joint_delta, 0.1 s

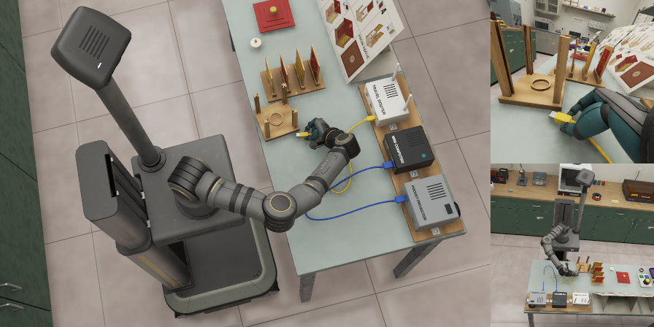R joints 44 87 72 86 146 -63 136, 439 141 16, -52 15 -84, 26 96 0, 3, tips 13 29 104, 14 51 105, 6 37 54. Torso joints 582. Base. Camera 193 -569 1705, 1 37 -93, 97 -24 -8

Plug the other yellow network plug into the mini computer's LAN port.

R505481513510510491513497t500516494i502485494m500500499
